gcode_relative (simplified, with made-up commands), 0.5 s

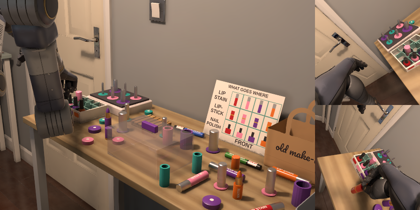R 349 125 97, 0 0 -100, 86 51 0, 0, tips 15 43 124, 23 51 125, 5 50 125, -10 41 58, -21 41 52. L 383 379 191, 0 0 -100, -100 0 0, 96, tips 15 12 123, 21 -106 124, 4 -106 125, -13 -107 122, -28 -104 102. Base. Camera -341 -1016 539, 68 65 -33, 70 -72 2

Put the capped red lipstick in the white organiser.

T1 G91 G1 X-0.5 Y0.0 Z3.5 A0.0 B0.0 C0.0 S29.9
T1 M100 (thumb) -0.3 -22.9 3.0
T1 M100 (index) 0.0 18.2 1.1
T1 M100 (middle) 1.1 18.7 1.5
T1 M100 (ring) 0.1 -0.2 4.9
T1 M100 (little) 0.2 -1.9 4.5
T2 G91 G1 X-0.7 Y-0.2 Z0.4
